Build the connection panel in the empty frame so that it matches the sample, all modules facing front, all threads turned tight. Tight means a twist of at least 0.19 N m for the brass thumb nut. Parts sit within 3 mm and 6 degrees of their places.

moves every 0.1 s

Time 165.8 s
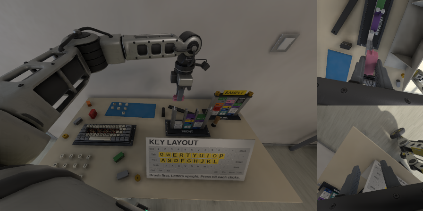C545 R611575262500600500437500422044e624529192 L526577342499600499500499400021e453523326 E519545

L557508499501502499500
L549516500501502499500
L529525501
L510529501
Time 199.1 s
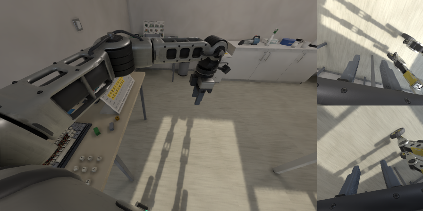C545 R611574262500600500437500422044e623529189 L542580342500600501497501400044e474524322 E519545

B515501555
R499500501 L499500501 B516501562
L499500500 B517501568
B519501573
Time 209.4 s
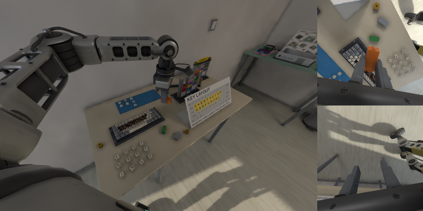C545 R611574262500600500437500422044e624529192 L506579342500600500473500404021e436523325 E519545

hold
B498500496
B493500484
L500500499 B485500468
L501499498 B478501452
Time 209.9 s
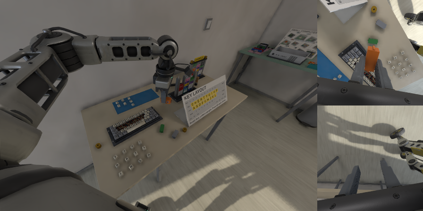C545 R611574262500600500437500422044e624529191 L506580342501600500473500404021e436523324 E519545

R500500497 B472502441
R500500498 L501499499 B469502434
B469502432
B471502435
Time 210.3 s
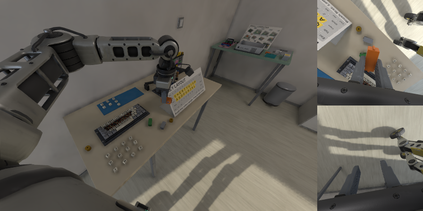C545 R611575262500600500437500422044e624529191 L507579342500600500473500404021e436523325 E519545

L500500501500501500500 B474501443
L499501501 B479501455
L499501500500500500500 B486501470
L499501501 B494500487
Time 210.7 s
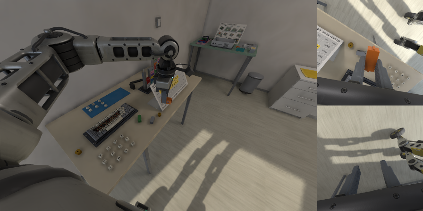C544 R611575262500600500437500422044e624530192 L507579342500600500473500404021e436523325 E519545

R499500503 L498501502 B501500494
B505500491
B507500481
R501500499 B509499472
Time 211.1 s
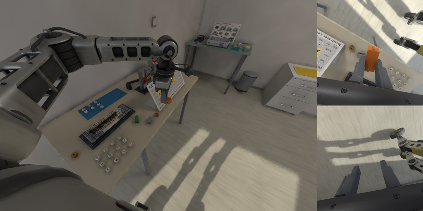C545 R611574262500600500437500423044e624529191 L506580342500600500473500404021e436523325 E519545

L502499499 B511499463
L502500500 B514499456
R500500500 B516500449
B519499442
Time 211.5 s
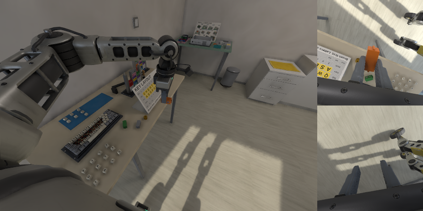C545 R611574262500600500437500423044e624529190 L507580342500600500473500404021e439523327 E519545

R500500499 B521499436
L501500500 B522499431
B523499427
B525498423
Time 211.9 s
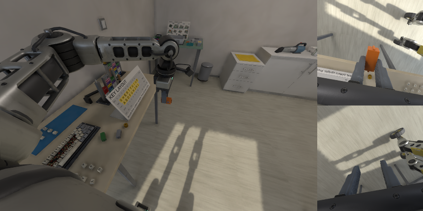C545 R611574261500600500437500422044e624529191 L507580341500600500473500404021e437523325 E519545

B526498420
B526498418
B526498417
R500500499 B527498417
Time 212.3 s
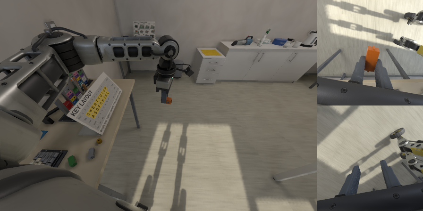C545 R611574261500600500437500422044e624529191 L507580341500600500473500404021e437523325 E519545

B527498418
B526498420
B525498423
B524498426
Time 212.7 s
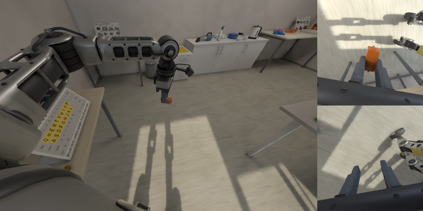C545 R611574261500600500437500422044e624530191 L507580341500600500473500404021e436523325 E519545

B522498430
B521499435
R500500500 B519499441
B517499448
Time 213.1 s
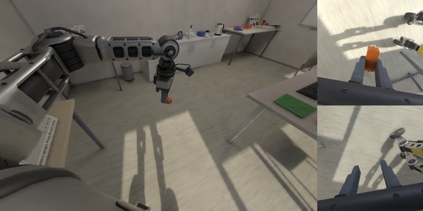C545 R611575261500600500437500422044e624530191 L507580341500600500473500404021e436523325 E519545

B514499455
B512500462
L499500500 B510500470
B507500478
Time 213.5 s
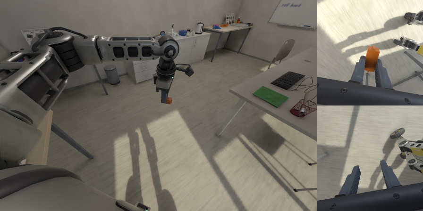C545 R611575261500600500437500422044e624530190 L507580342500600500473500404021e437523326 E519545

R500500501 L499500500 B504500487
R499500501
hold
L499500500
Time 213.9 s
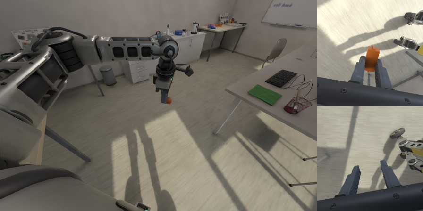C545 R611575262500600500437500423044e624529192 L506580342500600500473500404021e436523325 E519545

hold
hold
hold
B503500502
B510500506
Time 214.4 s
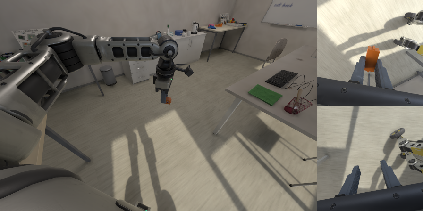C545 R611575262500600500437500422044e624529192 L506580342500600500473500404021e436523325 E519545

B514500509
B510500507
B504500504
B502500505
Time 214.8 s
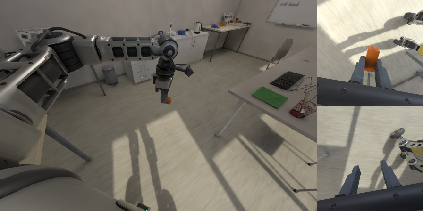C545 R611575262500600500437500422044e624529191 L506580341500600500473500404021e436523324 E519545

B505500509
B508500514
B510500519
B512500524
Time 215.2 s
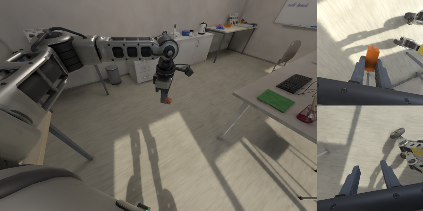C545 R611575262500600500437500422044e624529191 L506580341500600500473500404021e436523325 E519545

B515501528
R500500501 L499500501 B518501533
B520501537
B521501541
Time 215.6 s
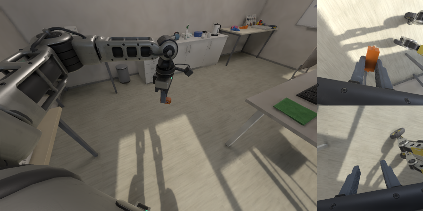C545 R611575262500600500437500422044e624529192 L506580342500600500473500404021e436523325 E519545

R500500500 B523501544
B526501548
B528501552
B530501556
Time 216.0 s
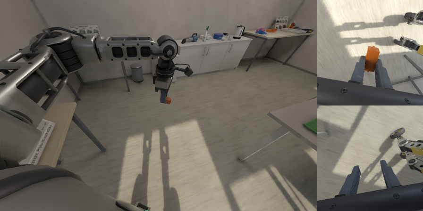C545 R611575262500600500437500423044e624529192 L506579342500600500473500404021e435523325 E519545

R499500501 B531502560
B533502563
L499501500 B535502566
B537502569
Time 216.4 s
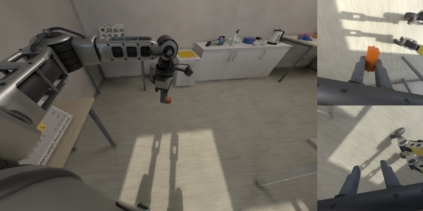C545 R611575262500600500437500423044e624529192 L506580342500600500473500404021e436523325 E519545

B538503571
B539503574
B540503576
B542503579
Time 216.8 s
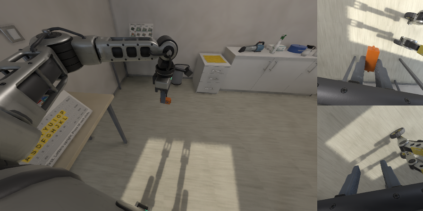C545 R611575262500600500437500422044e624529192 L506580341500600500473500404021e435523325 E519545

B543503581
B543503582
B544503583
L499499500 B545503585
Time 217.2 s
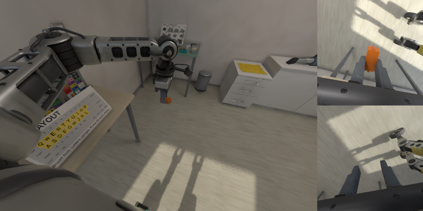C545 R610575262500600500437500422044e624529192 L506580342500600500473500404021e435523325 E519545

B546504586
B546504587
B546504588
B546504588
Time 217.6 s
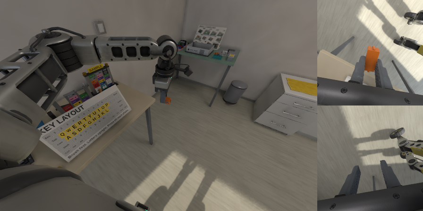C545 R610575262500600500437500422044e626529199 L506580342500600500473500404021e433523325 E519545

B546504587
B546504587
B546503587
B546503587
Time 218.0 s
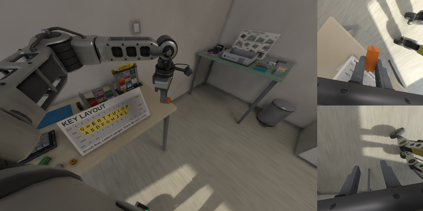C545 R610575262500600500437500422044e624529192 L506579342500600500473500404021e435523325 E519545

B546503586
B545504585
B544504583
B543503581
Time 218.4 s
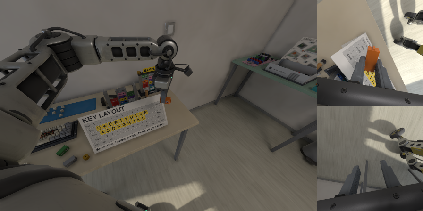C545 R610575262500600500437500422044e626529198 L506580342500600500473500404021e433523325 E519545

B542503580
B541503578
B540503576
B539503573
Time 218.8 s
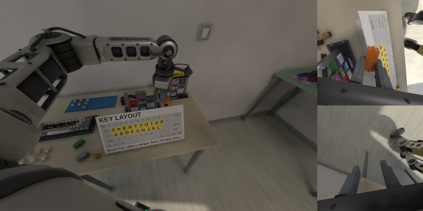C545 R611575262500600500437500422044e624529192 L506580342500600500473500404021e435523324 E519545

B537502570
B536502567
B534502565
L500500500 B532502562
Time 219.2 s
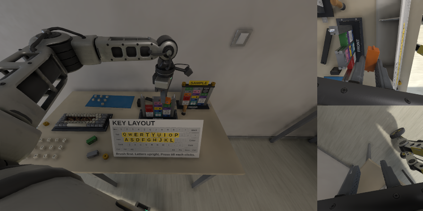C545 R610575262500600500437500422044e624529192 L506580342500600500473500404021e435523325 E519545

B531502558
B529501554
B527501551
B525501547
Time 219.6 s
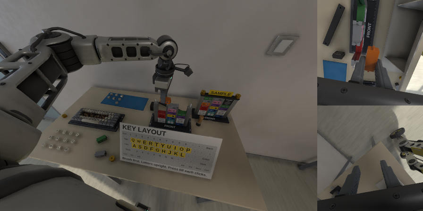C545 R610575262500600500437500422044e624529192 L506580342500600500473500404021e435523324 E519545

R500500499 L500500499 B523501543
B520501539
B518501535
B516500531
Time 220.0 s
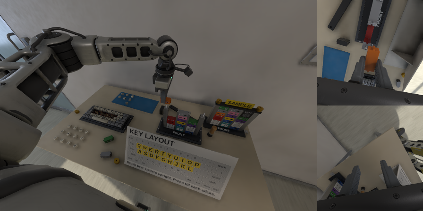C545 R611575262500600500437500422044e624529192 L506580341500600500473500404021e435523325 E519545

L501500500 B514500526
B512500522
R500500499 B510500517
R500499499 B507500513
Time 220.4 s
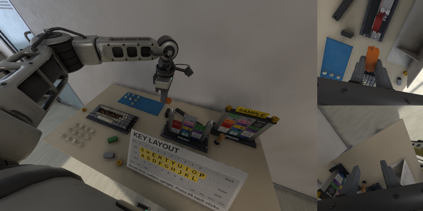C545 R611575262500600500437500422044e624529192 L506580341500600500473500404021e436523325 E519545

B504500508
R500500499 B502500504
hold
hold
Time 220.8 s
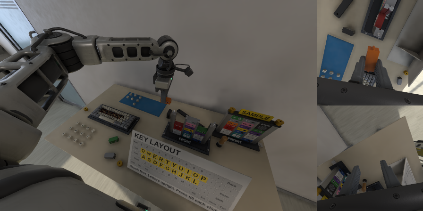C545 R611575262500600500437500422044e624529192 L506580341500600500473500404021e436523325 E519545

hold
L506499497500501500500
L513498494500502500500
L524496489500504500500
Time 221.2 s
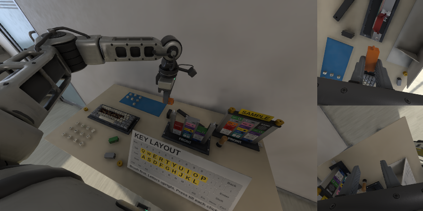C545 R611575262500600500437500422044e624529191 L510579340500600500471500404021e438523325 E519545

L532497485500505500500
L536504483500506500500
L535513484500507500500
L522521490500506500500
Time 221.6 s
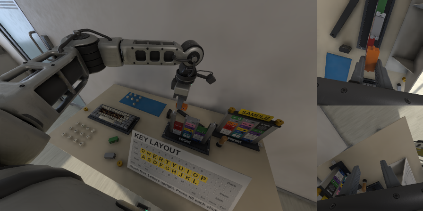C545 R611575262500600500437500423044e624529192 L525582333500600500462500408021e451524326 E519545

L507526497500504500500
L500523500
L499517500
L500509500
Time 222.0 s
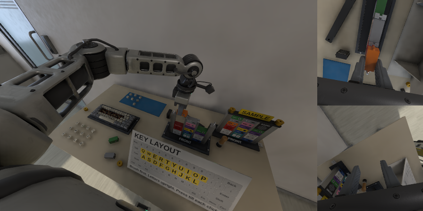C545 R611575262500600500437500422044e624529192 L525591333500600500460500409021e454528326 E519545

L500503500
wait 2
L499502500
L498505500500499500500
L498507501
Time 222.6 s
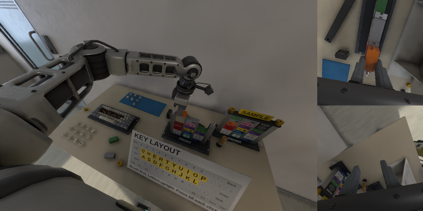C545 R611575262500600500437500422044e624529192 L525592333500600500460500408021e453529326 E519545

L500507501
L500504500
hold
hold
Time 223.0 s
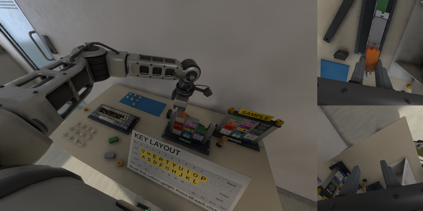C545 R611575262500600500437500422044e624529192 L525594333500600500461500408021e453530326 E519545

hold
L500508500
L500517500
L500527500
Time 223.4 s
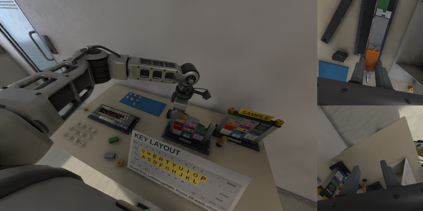C545 R611575262500600500437500422044e624529192 L525599333500600500461500408021e454532326 E519545

L500532500
L500528500
L500518500
L500508500
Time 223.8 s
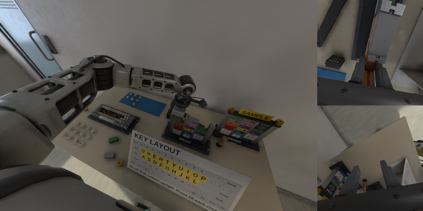C545 R611575262500600500437500422044e624529192 L525609333500600500461500408021e455538325 E519545

hold
L500500500
hold
L500500500500500500523
hold
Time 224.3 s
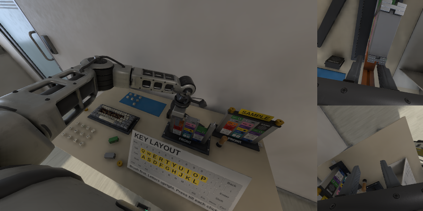C545 R611575262500600500437500422044e624529192 L525609333500600500461500408032e455538325 E519545

hold
hold
L500499500
L500493500
L500484500
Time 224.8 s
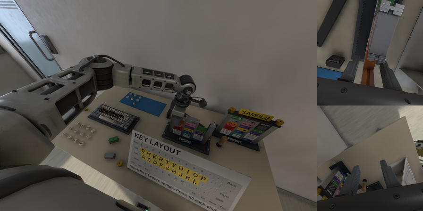C545 R611575262500600500437500422044e624529191 L525608333500600500461500408044e455537325 E519545

L500470500
L500458500500498500500
L500448500500489500500
L500445502500478500500e497469500
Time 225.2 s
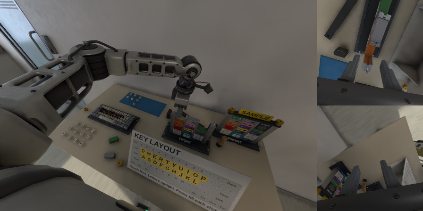C545 R611575262500600500437500422044e624529192 L525588333500600500471500404044e453529326 E519545

L498457511500470500500
L495476523500465500500
L492498535499463500500
L491513544500463500500
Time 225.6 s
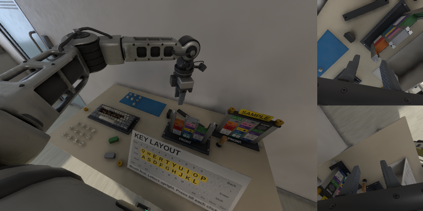C545 R611575262500600500437500422044e624529192 L522581344500600500523499403044e452523326 E519545

L490524547500463500500
L491530546501463500500
L492538539501463500500
L494543529501464500500
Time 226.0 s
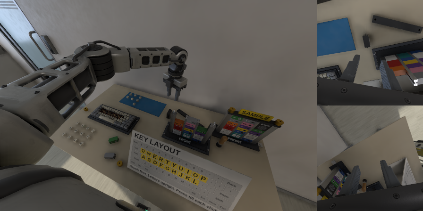C545 R611575262500600500437500422044e624529191 L518595362500600500571500429044e456530326 E519545

L496545517501467500500
L499543506501473500500
L500534500500484500500
L501522499
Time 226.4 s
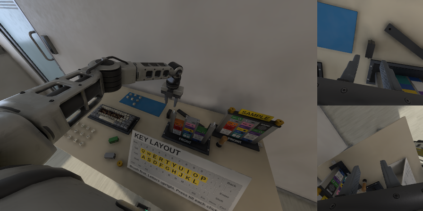C545 R611575262500600500437500422044e624529191 L518611365500600500590500456044e460539324 E519545

L500511500
L500504500
L500500500501500500500
L500500500
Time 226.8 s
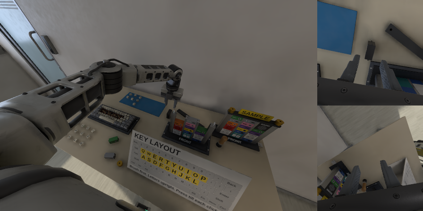C545 R611575262500600500437500423044e624529191 L518612365500600500590500456044e461540324 E519545

hold
L500501500
L500508499
L500517499499500500500
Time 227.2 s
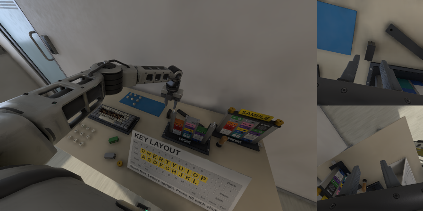C545 R611575262500600500437500423044e624529192 L518614365500600501590500456044e461541324 E519545

L500528499
L501534500
L500529500
L500520500
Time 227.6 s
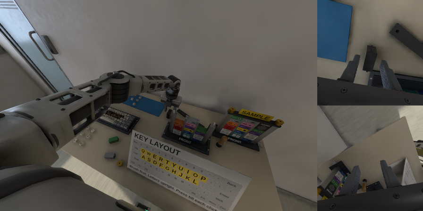C545 R611575262500600500437500422044e624529191 L518627365500600499590500456044e465548321 E519545

L500510500
hold
hold
hold
L500500500500500500460
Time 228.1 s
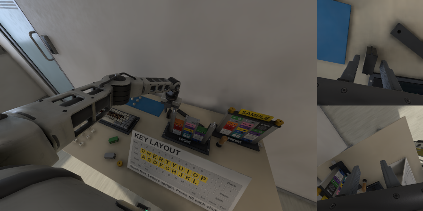C545 R611575262500600500437500422044e624529192 L518629365500600500590500456044e466549321 E519545

L500500500500500500460
L500500500500500500460
L500500500500500500479
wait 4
L501496500
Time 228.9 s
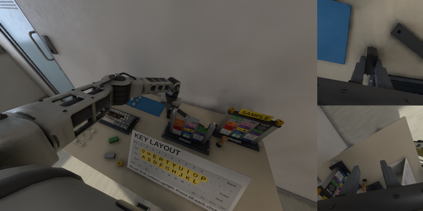C545 R611575262500600500437500422044e624529191 L518629365500600500590500456021e466549321 E519545

L502489499500501500500
L508479497500506500500
L519471495500515500500
L531463491500523500500
